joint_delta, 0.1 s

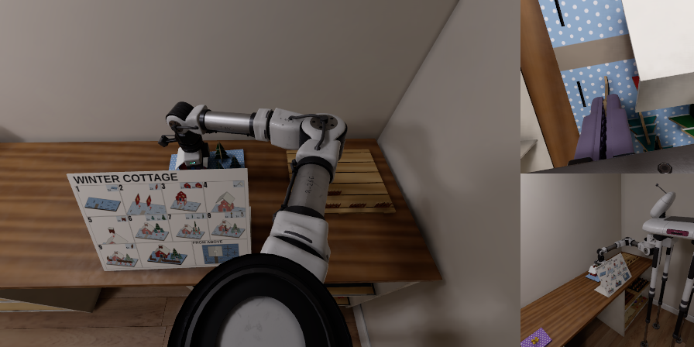R joints 26 88 -98 100 -94 83 -25, 710 203 77, 0 0 -100, 99 15 0, 2. Torso joints 686. Base. Head 0 53. Camera 244 0 670, 61 0 -80, 0 -100 0

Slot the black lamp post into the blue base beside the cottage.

R500501500501500500495513 B500500500
